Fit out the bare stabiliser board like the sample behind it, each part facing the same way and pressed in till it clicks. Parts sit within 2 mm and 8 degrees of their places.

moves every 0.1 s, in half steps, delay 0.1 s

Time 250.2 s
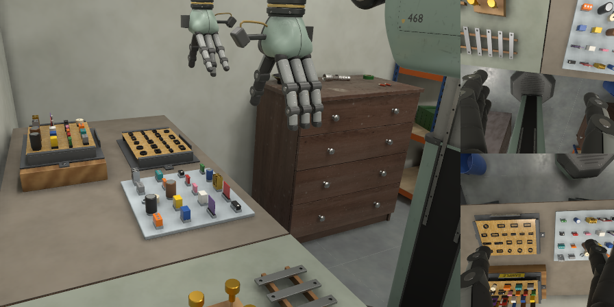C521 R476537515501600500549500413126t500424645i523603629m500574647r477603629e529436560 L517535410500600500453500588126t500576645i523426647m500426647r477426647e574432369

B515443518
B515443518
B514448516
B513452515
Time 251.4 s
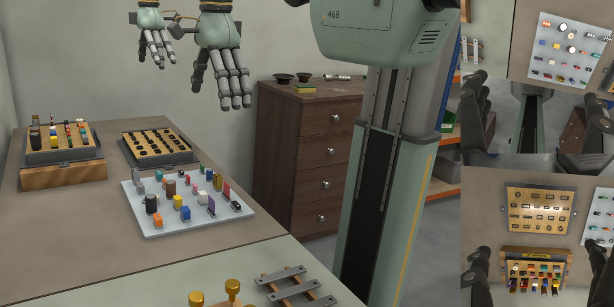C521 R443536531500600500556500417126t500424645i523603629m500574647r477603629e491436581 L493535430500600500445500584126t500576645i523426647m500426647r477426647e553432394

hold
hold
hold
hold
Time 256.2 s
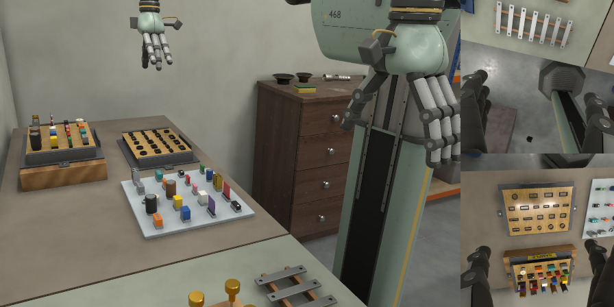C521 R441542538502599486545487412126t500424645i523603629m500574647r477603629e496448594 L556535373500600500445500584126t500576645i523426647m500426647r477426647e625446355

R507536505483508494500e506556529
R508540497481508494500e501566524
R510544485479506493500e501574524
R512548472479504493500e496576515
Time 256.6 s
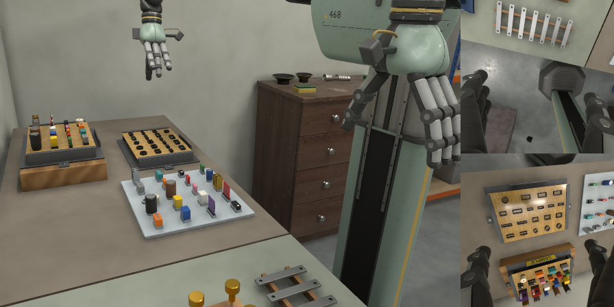C521 R442550538505596472538472412126t500424645i523603629m500574647r477603629e497462601 L556535373500600500445500584126t500576645i523426647m500426647r477426647e625446355

R515552460479500491500e491580511
R515550448479498491500e484582502
R519550431479494491500e481588490
R519546417479492493500e475584481
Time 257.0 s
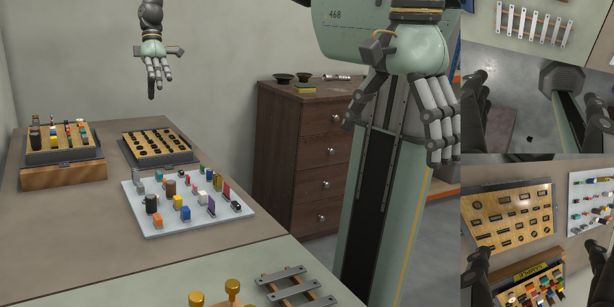C521 R445562528512589457536456418126t500424645i523603629m500574647r477603629e495479601 L556535373500600499445501584126t500576645i523426647m500426647r477426647e625446355

R522544406479488493500e468576470
R520534394481484494500e462570457
R523528384483482496500e455564445
R529522379483478496500e453556438
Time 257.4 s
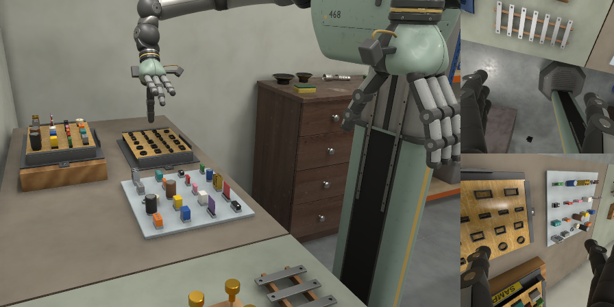C521 R450570506522581446541442430126t500424645i523603629m500574647r477603629e487494592 L556535373500600499445501584126t500576645i523426647m500426647r477426647e625446355

R529512379486476498500e452546430
R532506377488472502500e447536418
R533498379493470505500e448518414
R532492387495470507500e450506410
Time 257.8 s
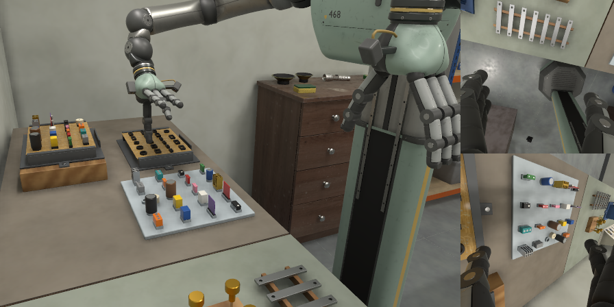C521 R456573480534576444553435445126t500424645i523603629m500574647r477603629e476501575 L556535373500600499445501584126t500576645i523426647m500426647r477426647e625446355

R532488391495470509500e452496408
R531486401498468512500e455484405 Le496494503
R529482412502468514500e461474404
R528480420504468518500e465466402
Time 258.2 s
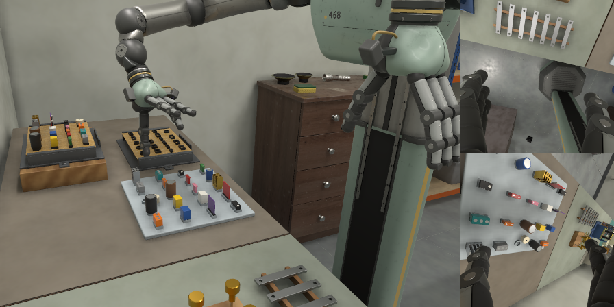C521 R463571457541577452569439461126t500424645i523603629m500574647r477603629e467498555 L556535373500600500445501584126t500576645i523426647m500426647r477426647e625445355

R526484434507468519500e472456407
R521486447507466521500e478448412
R515486458509466523500e485444413
R510488468511468525500e491444418
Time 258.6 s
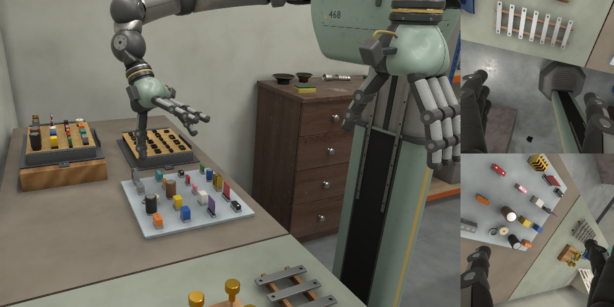C521 R468568443540585466585452478126t500424645i523603629m500574647r477603629e462488537 L556535373500600500445501584126t500576645i523426647m500426647r477426647e625445355

R503488477512468527500e498438424
R498488486511468525500e505442429
R491484491513472524500e506444435
R485486496513474524500e510446438
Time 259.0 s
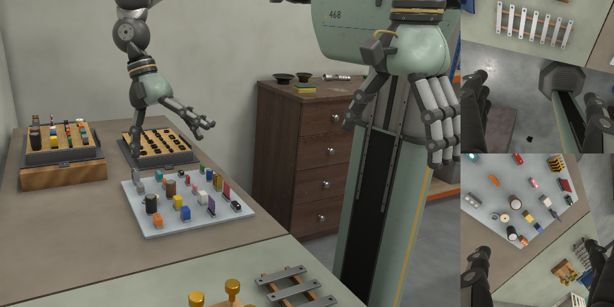C521 R468566439529594482595470497126t500424645i523603629m500574647r477603629e462475522 L556535373500600500445500584126t500576645i523426647m500426647r477426647e625445355

R482484500513476522500e511452448
R480482505511480521500e514454454
R481484507511484519500e515460460
R481484507510486515500e514466466
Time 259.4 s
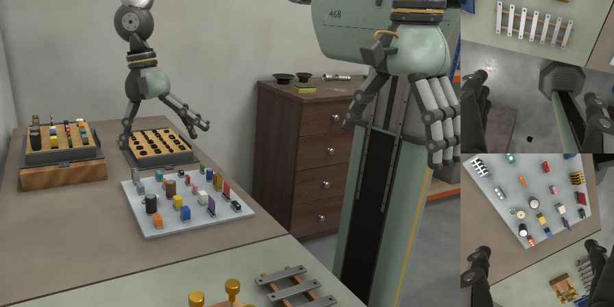C521 R464563439515599494598486511126t500424645i523603629m500574647r477603629e465465513 L556535373500600500445500584126t500576645i523426647m500426647r477426647e625445355

R485486506508490513500e512472472
R487488506506492511500
R491490505505494507500
hold
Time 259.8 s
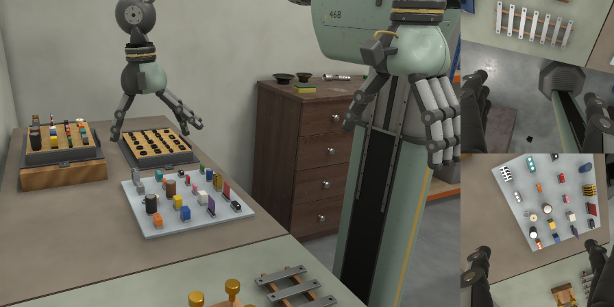C521 R460561440506600500598494518126t500424645i523603629m500574647r477603629e467460509 L556535373500600500445500584126t500576645i523426647m500426647r477426647e625445355

R498498502 L501498504
hold
hold
hold
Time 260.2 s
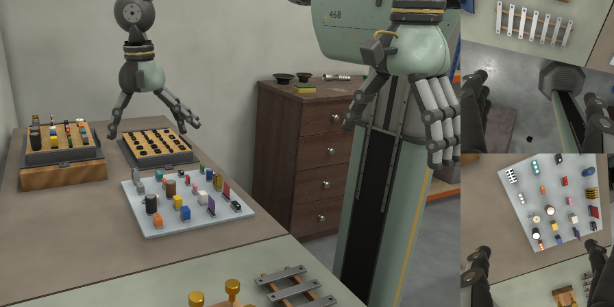C521 R459560440506600501598494519126t500424645i523603629m500574647r477603629e467460509 L556535373500600500445500584126t500576645i523426647m500426647r477426647e625445355

hold
R503498504
R503498506
hold
R503498504
hold
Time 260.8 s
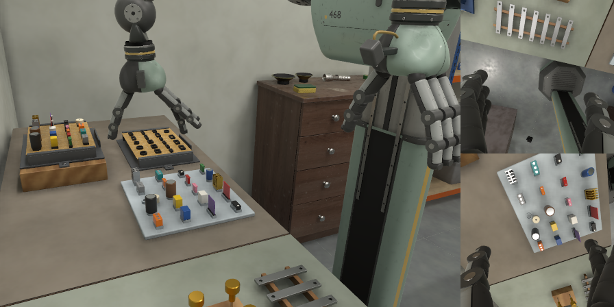C521 R460560440506600501598494519126t500424645i523603629m500574647r477603629e467460509 L556535373500600500445500584126t500576645i523426647m500426647r477426647e625445355

hold
R500500502t500502500m500499500
R501502504t500505500m500495500
R501508504t500508500m500492500
R501512504500498502500t500510500m500490500
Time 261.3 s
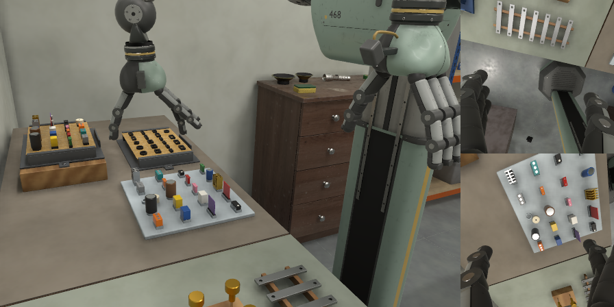C521 R460561440506600501598494519122t500429645i523603629m500569647r477603629e467460509 L556535373500600500445500584126t500576645i523426647m500426647r477426647e625445355

R500514502t500510500m500489500
R500516502t500509500m500489500
R500520502t500507499m500489499
R501520504t500506499m500489499
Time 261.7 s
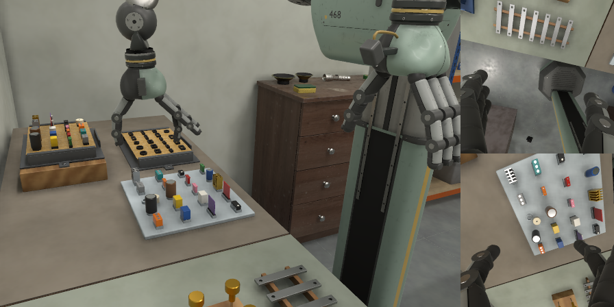C521 R460565440505600501598495519098t500440646i523603629m500555647r477603629e467462508 L556535373500600500445500584126t500576645i523426647m500426647r477426647e625445355

R501522504t500506500m500489500
R501522504t500507500m500489500
R502520502t500508500m500489500
R502520502t500509500m500488500
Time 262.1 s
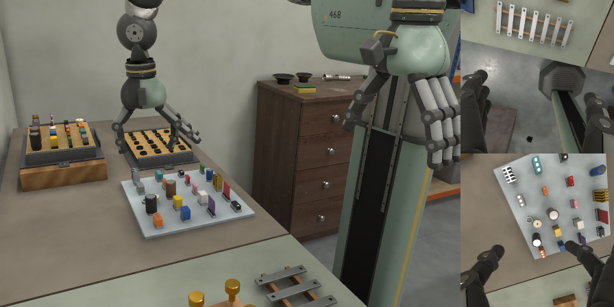C521 R460570440505600501598495520079t500446645i523603629m500543646r477603629e467465507 L556535373500600500445500584126t500576645i523426647m500426647r477426647e625445355

R500520502t500509500m500488500
R498520502t500509500m500488500
R501520504t500509500m500494500
R501520504t500509500m500495500
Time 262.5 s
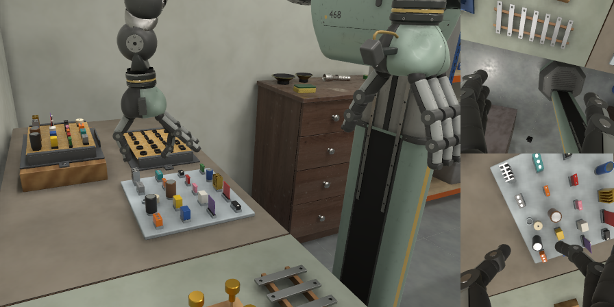C521 R460575440505600501598495520057t500456645i523603629m500530647r477603629e466468506 L556535373500600500445500584126t500576645i523426647m500426647r477426647e625445355

R500520502t500509500m500496500
R500520502t500510500
R501520504t500511500
R501520504t500505499m500492498
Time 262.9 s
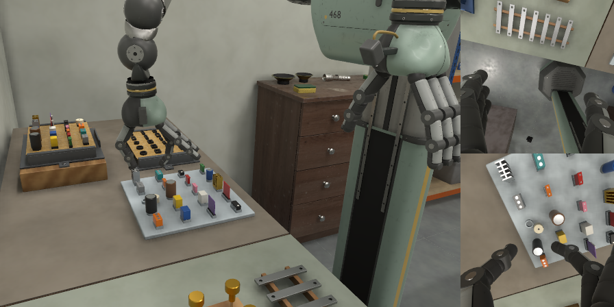C521 R459579440505600501598495519043t500466645i523603629m500526646r477603629e466471506 L556535373500600500445500584126t500576645i523426647m500426647r477426647e625445355

R500520502t500518495i500497502m500472490r500497502
R500520502t500502500i500499500m500501501r500499500e501510492
R500522502t500502500i500501499m500508502r500501499e501510492
R500520502e501512492
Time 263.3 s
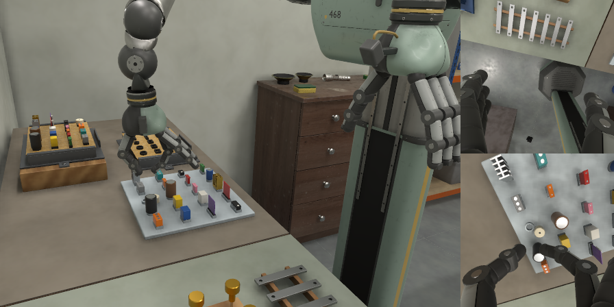C521 R459584440505600501598495519027t500474644i523601630m500519645r477601630e466474504 L556535373500600500445500584126t500576645i523426647m500426647r477426647e625445355

R502520502e501516492
R501518504e501510492
R501516504e503512492
R500512502
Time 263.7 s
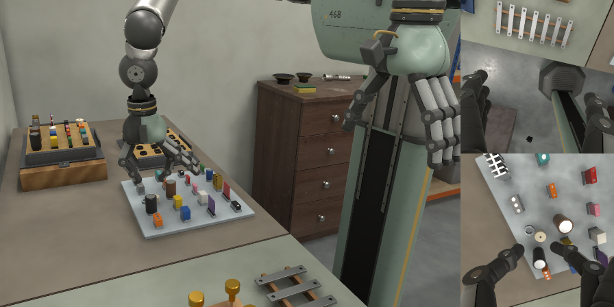C521 R459588440505600501598495519035t500473644i523603629m500526646r477603629e467476503 L556535373500600500445500584126t500576645i523426647m500426647r477426647e625445355

R502508502
R500502502
hold
R500500502
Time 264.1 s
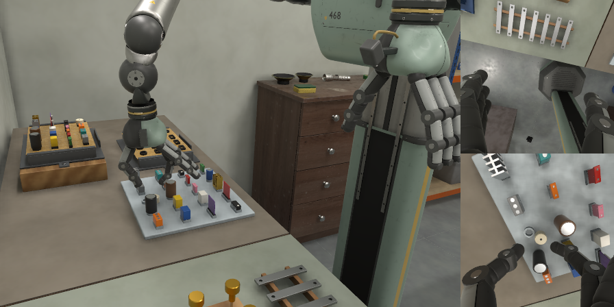C521 R459590440505600501598494519035t500473644i523603629m500526646r477603629e467477503 L556535373500600500445500584126t500576645i523426647m500426647r477426647e625445355

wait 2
R506508501
R510520501
R510522501
R510520501
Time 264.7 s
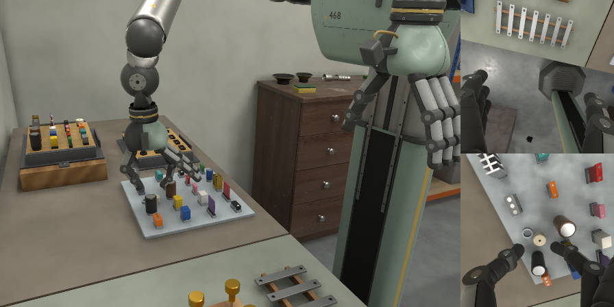C521 R461593440505600501598495519035t500473644i523603629m500526646r477603629e467479502 L556535373500600500445500584126t500576645i523426647m500426647r477426647e625445355

hold
R502502502
hold
hold
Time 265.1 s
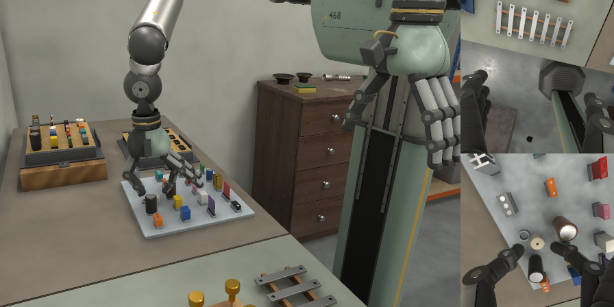C521 R462595439505600501598495519035t500473644i523603629m500526646r477603629e467480502 L556535373500600500445500584126t500576645i523426647m500426647r477426647e625445355

R502508502t500501500m500499500
R502518502t500504500m500496500
R503520504
R501514504500500502500m500496500
R500508502t500504500m500496500
